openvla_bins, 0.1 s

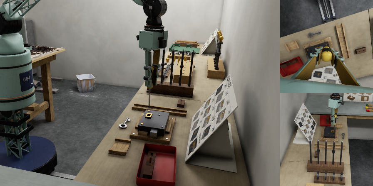R 54 -58 1245, -4 93 36, 62 -26 74, 31. Base. Camera 1362, 4 -93 -35

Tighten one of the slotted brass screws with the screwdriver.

128 130 129 128 129 128 1 128 128 128
